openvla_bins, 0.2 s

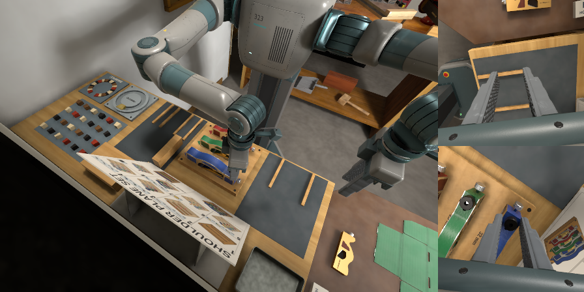R 49 84 634, -3 58 81, -12 80 -58, 29. L 347 104 530, -4 58 81, -53 68 -51, 40. Base. Camera 649, 3 -58 -81

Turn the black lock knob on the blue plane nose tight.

128 128 128 131 78 58 57 128 128 128 128 128 128 79 128 128 128
